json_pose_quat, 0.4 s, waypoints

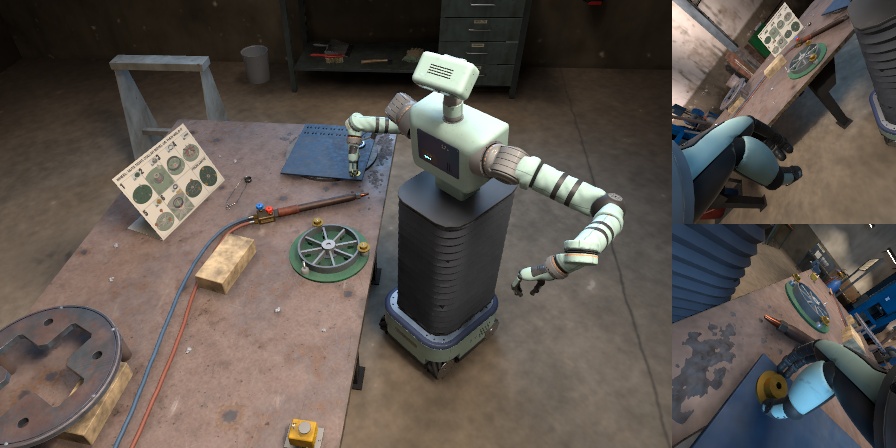R 106 -451 43, 0 0 -100, 81 58 0, 40, tips 12 13 104, 20 66 105, 5 65 105. L 298 519 243, 0 0 -100, -64 77 0, 19, tips 13 -24 104, 18 -56 106, 3 -55 105. Base. Camera 1231 957 1361, -43 -61 -67, -78 63 -7
{"right": {"position": [0.106, -0.451, 0.043], "rotation": [0.000, -0.457, -0.890, -0.002], "gripper": 0.040, "thumb": [0.012, 0.013, 0.104], "index": [0.020, 0.066, 0.105], "middle": [0.005, 0.065, 0.105]}, "left": {"position": [0.298, 0.519, 0.243], "rotation": [0.000, 0.342, -0.940, -0.002], "gripper": 0.019, "thumb": [0.013, -0.024, 0.104], "index": [0.018, -0.056, 0.106], "middle": [0.003, -0.055, 0.105]}, "base": [0.000, 0.000, 0.000]}

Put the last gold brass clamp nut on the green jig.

{"right": {"position": [0.106, -0.450, 0.043], "rotation": [0.000, -0.457, -0.889, -0.001], "gripper": 0.020, "thumb": [0.012, 0.025, 0.104], "index": [0.020, 0.054, 0.105], "middle": [0.005, 0.053, 0.105]}, "left": {"middle": [0.004, -0.055, 0.105]}}
